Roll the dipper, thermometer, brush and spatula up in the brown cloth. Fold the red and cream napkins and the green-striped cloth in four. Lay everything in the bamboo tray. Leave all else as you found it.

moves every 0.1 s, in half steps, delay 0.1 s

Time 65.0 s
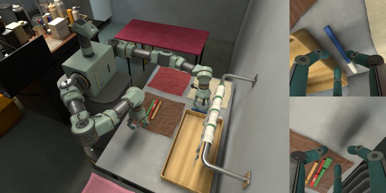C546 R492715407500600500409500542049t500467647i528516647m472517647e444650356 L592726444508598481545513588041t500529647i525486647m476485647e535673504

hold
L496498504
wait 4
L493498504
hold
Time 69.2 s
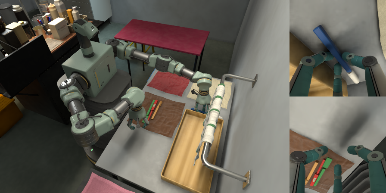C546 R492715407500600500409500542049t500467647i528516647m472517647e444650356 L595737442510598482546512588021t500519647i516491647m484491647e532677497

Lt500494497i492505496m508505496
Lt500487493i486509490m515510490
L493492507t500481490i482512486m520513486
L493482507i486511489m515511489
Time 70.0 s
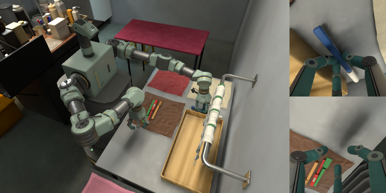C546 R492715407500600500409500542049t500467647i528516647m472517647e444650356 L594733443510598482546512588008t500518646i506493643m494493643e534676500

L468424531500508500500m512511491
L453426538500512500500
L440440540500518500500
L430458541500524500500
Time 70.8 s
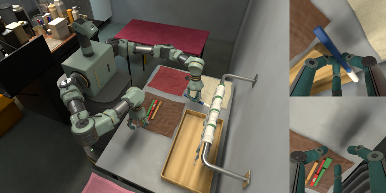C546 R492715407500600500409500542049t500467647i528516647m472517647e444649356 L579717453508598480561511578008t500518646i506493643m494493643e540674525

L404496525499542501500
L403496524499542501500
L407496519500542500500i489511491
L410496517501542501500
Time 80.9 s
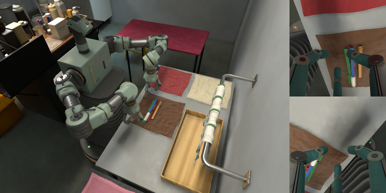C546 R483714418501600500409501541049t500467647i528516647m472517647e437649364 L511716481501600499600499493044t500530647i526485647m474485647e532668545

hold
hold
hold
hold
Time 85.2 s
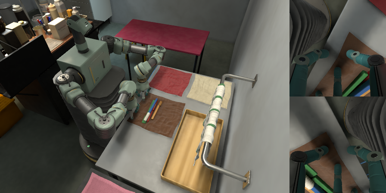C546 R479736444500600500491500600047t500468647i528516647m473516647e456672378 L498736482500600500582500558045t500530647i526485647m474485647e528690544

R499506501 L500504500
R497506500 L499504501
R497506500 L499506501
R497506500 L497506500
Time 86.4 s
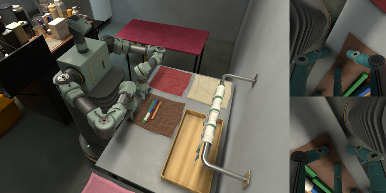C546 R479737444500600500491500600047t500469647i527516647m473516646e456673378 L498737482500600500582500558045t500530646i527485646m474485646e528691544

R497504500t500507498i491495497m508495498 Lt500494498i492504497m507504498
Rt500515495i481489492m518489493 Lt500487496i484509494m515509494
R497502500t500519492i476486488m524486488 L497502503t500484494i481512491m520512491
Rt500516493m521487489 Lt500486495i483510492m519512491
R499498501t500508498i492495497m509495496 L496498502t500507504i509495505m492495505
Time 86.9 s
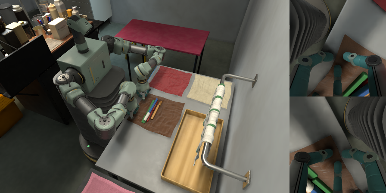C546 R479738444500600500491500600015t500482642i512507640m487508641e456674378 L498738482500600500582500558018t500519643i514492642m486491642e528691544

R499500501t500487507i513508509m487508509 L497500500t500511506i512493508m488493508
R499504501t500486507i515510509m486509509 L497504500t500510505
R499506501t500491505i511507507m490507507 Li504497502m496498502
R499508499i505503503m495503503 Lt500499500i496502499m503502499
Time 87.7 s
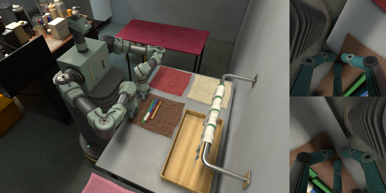C546 R479738444500600500490500600017t500478645i512507645m488506645e456674378 L498738482500600500582500558011t500515643i511494643m489494643e528691544

Rt500502498i475489485m525489485 Lt500496499i493504497m507504497
Rt500499500i479497488m522497488 L497502500t500507505i509494506m491494506
Rt500497501i480500490m520500490 Lt500505503i503497503m497497503
R497504497i480500489m521499489 Lt500506505i506496505m494496505
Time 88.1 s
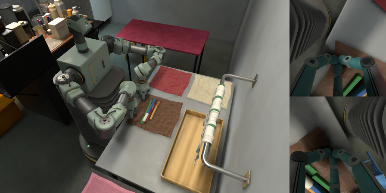C546 R480738444500600500491500600014t500475643i505491645m495492646e456674378 L498738482500600500582500558000t500510642i507497642m493497642e528692544

R500498500500500500500t500501503i508516501m492516501 L500498500t500502501i498500500m501500500
Rt500506503 Lt500494498i488506494m511506494
R499498501t500507502 Lt500485492i479511485m521512485
Rt500510501 Lt500485492i480511485m520511485
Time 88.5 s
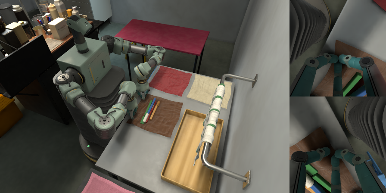C546 R480738444500600500491500600011t500474646i508501646m493501646e456673378 L498738482500600500582500558001t500510643i506497643m493496643e528691544

Rt500500499i493497498m507497498 Lt500486492m520510486
Rt500505497i484491493m516491493 Lt500489494i484508489m516508489
Rt500510494i477487487m523487487 Lt500493496i487506492m513506492
Rt500510496i483490490m517490490 Lt500497499i492504496m508504496
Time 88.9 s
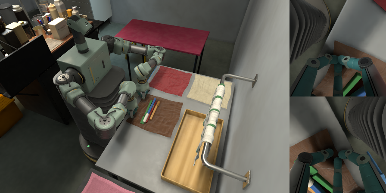C546 R480737444500600500491500600007t500480645i507504645m494504645e456673378 L498738482500600500582500558000t500508643i505498642m494498642e528691544

Rt500494503i503505502m497505502 Lt500499500i496502498m504501498
Rt500499504i508508503m492508503 Lt500501501i497501500m502501500
Rm492508502 Lt500502501i499500500m501500500
Ri505505501m495505501 Lt500502502i500499501m500499501
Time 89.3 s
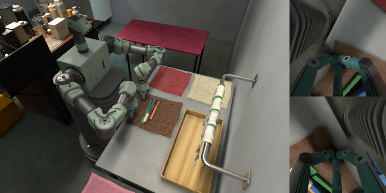C546 R480737444500600500490500600006t500482646i508502646m493502645e456673378 L498738482500600500582500558000t500509643i506497643m493497643e528691544

Lt500502502i501499501m500499501
Lt500503502i501498501m499498501
Rm499501500 L499502501i501499501m499499501
Li501499501
Lm499499501
Rt500499500 Li502499502
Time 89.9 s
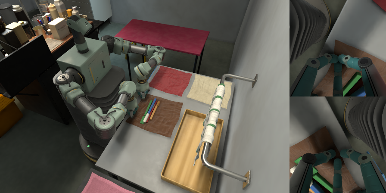C546 R480737444500600500491500600013t500486647i513507647m487507646e456673378 L498738482500600500582500558001t500509644i507497644m493496644e528691544

Lm498498502
Rt500500501i499500500
R499500501t500504499i495497498m505498498 Lt500500501i498501499m502501499
R499502501t500511494i485492491m514492492 Lt500499500i497501499m503501499
R499504501t500518490i477487484m522487485
Ri482489487m518489488 Li498500499
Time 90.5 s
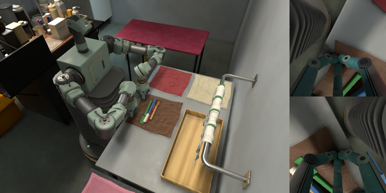C546 R480738444500600500490500600000t500492644i506503643m493504643e457674378 L498738482500600500582500558000t500509645i506497645m493497645e528691544

Rt500519488i476486480m524487481 Lt500496498i494503496m507503496
R500500500t500497502i501501502m499502502 Lt500491496i488507492m512507492
Rt500507497i490495494m510495494 Lt500490494i485508490m515508490
Rt500497503i503502503m497502503 L497502500t500490495i485508490
Rt500503499i494497497m506497497 L497504500
R497502500t500511494i484490489m516491489 Lt500491495i486508491
R497504500t500516490i478487483m522487483
Rt500513492i481489486m519489486 Lm513507491
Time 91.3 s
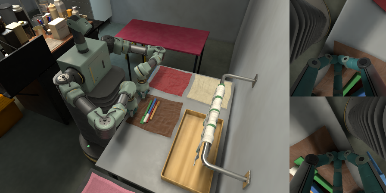C546 R480738444500600500491500600000t500493644i505503644m494503644e457674378 L498738482500600500582500558000t500507644i505497644m495498644e528691544

Rt500512493i484491488m516491488 Li486507491
Rt500510494i485492490m515492490 Lt500492496m513507492
R499504501t500517489i477487481m523487481 L499502501t500485490i478512483m521511483
Rt500519487i475486478m525486478 Lt500481487i474514478m525514478
Rt500520487i474485478m526486478 Lt500481487i474514477m526514477
L499504501m526514478
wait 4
L499502501
hold
hold
R499500501 L499500501
R500496500 L500496500
R500490500 L501490499
R501484499 L501484499
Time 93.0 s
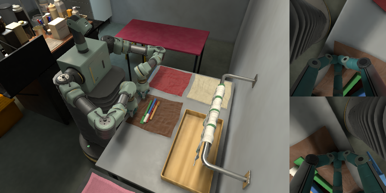C546 R480738444500600500490500600000t500494644i505503644m495503643e457674378 L498738482500600500582500558000t500507643i505498644m495498644e528691544

R501480499 L501480499
R501478499 L501478499
R501478499t500497503i501501503m498502503 L503478500t500503503i501499503m499498503
Rt500499503i500500503m500501503 Lt500502503i500500503m500499503
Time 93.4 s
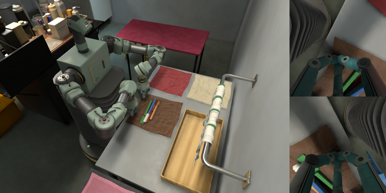C546 R480735444500600500490500600000t500494644i505503644m495503644e456672378 L499735481500600500582500558000t500507643i505498644m495498644e528690544

Rt500500502i499500502 L500490500t500501502
Rt500504500i497498500m504498500 Lt500497500i497501500m504501500
Rt500507496i491495494m508495495 L499498501t500495500
Rt500507497i491495495 L497498500
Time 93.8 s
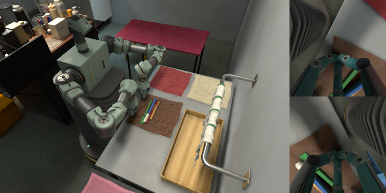C546 R481734443500600500491500600000t500492647i507504648m493504647e456671378 L499734481500600500582500558000t500509647i507497648m493497647e529688543

R497496500t500504498i493496497m506497497 L497498500t500498499i496502498m504502498
R497494500i495497498m504498498 L494496497t500500499i497502498m503502498
R497492497t500502499i497498498m503499499 L494494494t500499499
R496490496t500497500i503502499m498502500 L491490492t500504499i504498499m496497499
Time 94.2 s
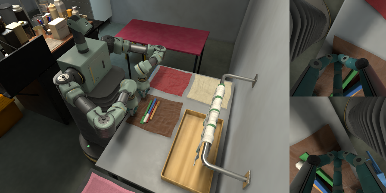C546 R481734443500600500491500600000t500492647i506503648m493504647e456671378 L499734481500600500582500558000t500509647i507496648m493497648e529688543

R496490493t500498500i502501499m499501500 L491488489t500503499i503498499m497498499
R494488492t500495499i505503499m495503499 L488488489t500507499i507496499m493496499
R496488490t500498500i502501500m498501500 L488490486t500504500i504497500m496498500
R496488490t500495500i505503500m495503500 L488490486t500507500i507495500m493496500
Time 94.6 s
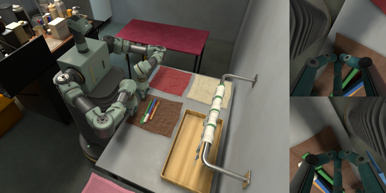C546 R480732442500600500491500600006t500489647i509505646m491505646e455670377 L498733479500600500582500558009t500514646i511494646m489494646e529688541

R494488489t500499500i501501500m499501500 L488490486t500503500i503498500m497498500
R494488489t500495500i505503500m496503500 L490490488t500507500i507496500m493496500
R493488487t500499500i501501500m499501500 L488492489t500503500i503499500m497498500
R493490487t500495500i505503500m495502500 L490494488t500507500i507496500m493496500
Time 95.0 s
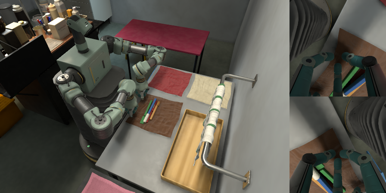C546 R480731440500600500491500600013t500485647i512507646m488507647e454669376 L496731477500600500582500558022t500520646i516490646m484491646e529687538

R494490486t500499500i501501500m499500500 L488494486t500503500i502499500m498498500
R494492486t500495500i504502500m495502500 L488494486t500507500i507496500m493496500
R494492486t500499500i501500500m499501500 L488496486t500502500i502499500m498499500
R493492485t500495500i505502500m495503500 L490496488t500507500i507496500m493496500
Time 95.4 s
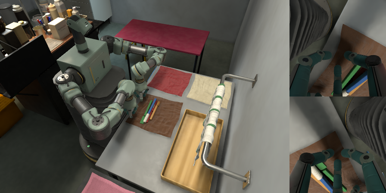C546 R479730438500600500491500600020t500481647i515509646m484509647e452668374 L495731475500600500582500558034t500526646i522488646m478487646e528687535

R493492485t500499500i501501500m499501500 L490498488t500502500i502499500m498499500
R493494485500498500500t500495500i505503500m495503500 L490498488501500501500t500508500i507496500m493496500
R494494483500496500500t500499500i501501500m499501500 L490498488t500502500i502499500m498499500
R492494482500492500500t500495500i505503500m496503500 L491498489t500508500i507496500m493496500
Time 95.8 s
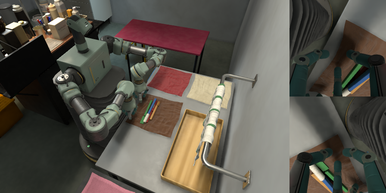C546 R478729435500600500490500600028t500478647i519511646m481511647e449667372 L493731473500600500582500558046t500532646i527485646m473485646e528687532

R491494480500488500500t500499500i501501500m499501500 L491498489500500503500t500502500i502499500m498499500
R491494480500486500500t500495500i504503500m496502500 L491498489t500508500i507496500m493496500
R491496478500484500500t500499500i501501500m499500500 L490500488500500503500t500502500i502499500m498499500
R491496478500484500500t500496500i504502500m496502500 L491500486t500507500i507496500m493496500
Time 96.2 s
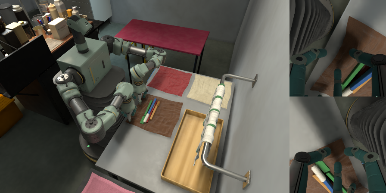C546 R477728432500600500484500599035t500474647i522513646m478513647e446666370 L492731471498600501582501558058t500538646i532482647m468482647e528687529

R491496475500484500500t500499500i501500500m499501500 L493500487501500501500t500501500i502499500m499499500
R489496473500486500500t500495500i505502500m495503500 L493500487t500507500i507496500m493496500
R489494473500486500500t500499500i501500500m499501500 L490500488501500501500t500502500i501499500m499499500
R491496472500486500500t500495500i505503500m495503500 L490500488t500508500i507496500m492496500
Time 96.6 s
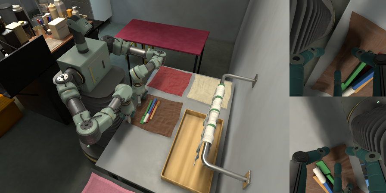C546 R475728428500600501476499597042t500471647i525514646m475514647e442665367 L491731468497600501582501558068t500543646i536479647m464479647e527687527

R491496472499484499500t500499500i501501500m499500500 L488500486500500503500t500502500i501499500m499499500
R492496470499484499500t500495500i505503500m495503500 L490502485t500508500i508495500m492495500
R491496472500484500500t500499500i501501500m499500500 L488502483500500503500t500501500i501499500m499499500
R492496470499486501500t500495500i504503500m495503500 L488502483t500508500i508495500m492496500
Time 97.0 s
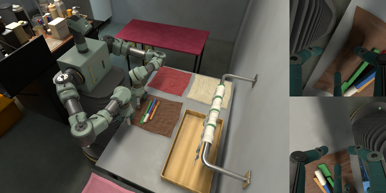C546 R474728423501600500467500595049t500467647i528516647m472516647e437664364 L489732466496600502582502558080t500549646i541476647m459476647e526688524

R492496470499486501500t500499500i501500500m499500500 L487502482501500501500t500501500i501500500m499500500
R494496472500486500500t500496500i504502500m496502500 L488506481t500506500i506497500m494497500
R495496476500488500500 L487512479
R498498482500492500500 L488518483t500504500
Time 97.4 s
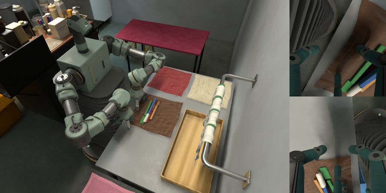C546 R473728418500600500460500592056t500464647i531518647m469518647e432663362 L488732463495600503582502558089t500553647i545474647m454474647e525689520

R498498487m499501500 L488520486
R500498492 L493516490
L496510496
hold
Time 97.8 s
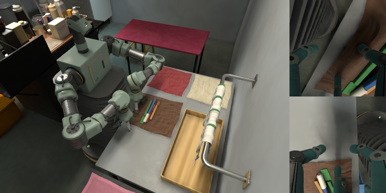C546 R473728415500600500458499591059t500462647i533519647m467519647e430662361 L486736460495600503582502558095t500556647i548472647m452472647e524691517

hold
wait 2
L497500503
L497502503
L497504503
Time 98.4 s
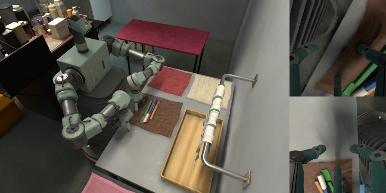C546 R473728415500600500458500591059t500462647i533519647m467519647e429662361 L486736460495600503582502558095t500556647i548472647m452472647e524691517

L499504501
L500506503
L500506503
hold
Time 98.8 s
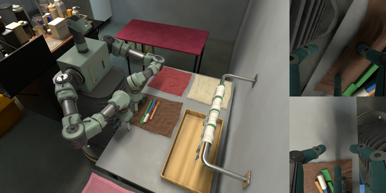C546 R473728415500600500458500591059t500462647i533519647m467519647e429662361 L486737460495600502582503558095t500556647i548472647m452473646e524692517

Lm499499500
L500502503
hold
Lm499499501
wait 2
Lt500499500i499501500m501501501
L497504503t500495500i494504500m507504500
Lt500491500i488507500m512508500
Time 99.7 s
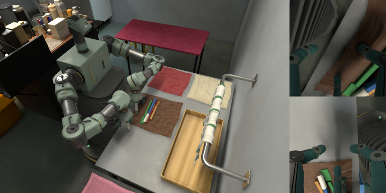C546 R473728415500600500458500591059t500462647i533519647m467519647e429662361 L486737460496600501582503558095t500556646i548472647m453472646e524692518

Lt500489500i486508499m515509499
L499502504t500489500m513508499
Lt500491499i493504499
hold
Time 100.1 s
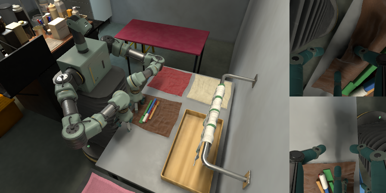C546 R473728415500600500458500591059t500462647i533519647m467519647e429662361 L486737460496600502582502558069t500547646i535480646m465479646e524692517

L497502503t500499500i502499500m499499500
L497502503t500506501i508495501m492496501
Lt500509501i511493501m489494502
Lt500509501m488493502
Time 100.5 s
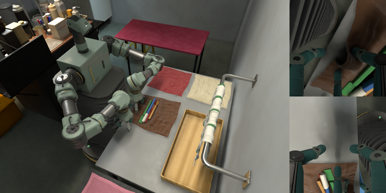C546 R473728415500600500458500591059t500462647i533519647m467519647e429662361 L486737460496600502582502558065t500542646i535480646m467481645e523692517

Lt500507500m489494501
Lt500505500m490494501
Lm490495501
Lt500501500i499501500m498499501
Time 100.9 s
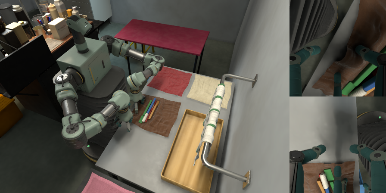C546 R473728415500600500458500591059t500462647i533519647m467519647e429662361 L486737460496600502582503558084t500552646i543475647m459476646e524692517

Lt500494500i493504499m507505500
Lt500487499i486508498m516510498
Lt500481497i479512495m524514495
Lt500482497i482511495m521512495
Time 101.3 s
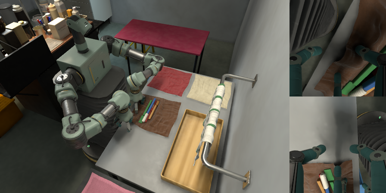C546 R473728415500600500458500591059t500462647i533519647m467519647e429662361 L486737460496600501582503558075t500548646i538478646m461478646e524692518

Lt500488499i489506498m512507498
Lt500507503i512493504m486492504
Lt500518503i519489505m479488505
Lt500521502
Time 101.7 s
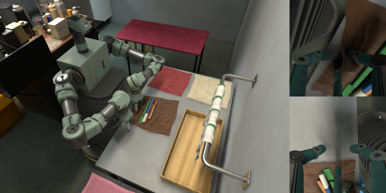C546 R473728415500600500458500591059t500462647i533519647m467519647e429662361 L486738460496600502582502558040t500532644i523487643m478488643e523692517

Lt500518501m486492501
Lt500511500m489494501
Lm490494501
L500502503t500503500m491494501
